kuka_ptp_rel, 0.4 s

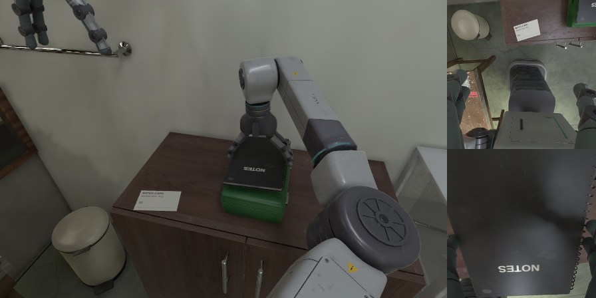R joints 102 29 -71 63 -106 106 -65, 708 -195 922, 1 -9 -100, 10 -99 9, 126, tips 0 -84 140, 12 83 141, -12 83 141. L joints 162 25 -110 75 -43 110 -42, 482 91 1265, 0 0 -100, 0 -100 0, 126, tips 0 75 145, 12 -74 147, -12 -74 147. Torso joints 143. Camera 176 -311 1371, 73 31 -61, 37 -93 -2

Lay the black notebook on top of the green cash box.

R: PTP_REL {A1 -1.17, A2 0.19, A3 -0.38, A4 0.25, A5 -0.34, A6 -1.28, A7 0.11}
R: GRIP(125.9)
